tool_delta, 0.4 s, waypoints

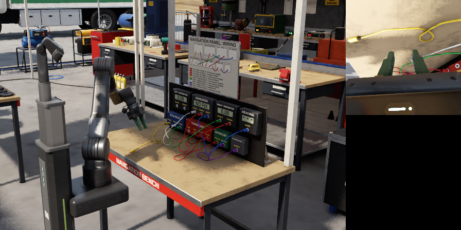R -180 775 2409, 42 86 -27, 56 -1 83, 37. Base. Camera 878, 0 28 96, 100 0 0

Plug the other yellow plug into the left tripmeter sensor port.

R500398513530500550500 B500500500
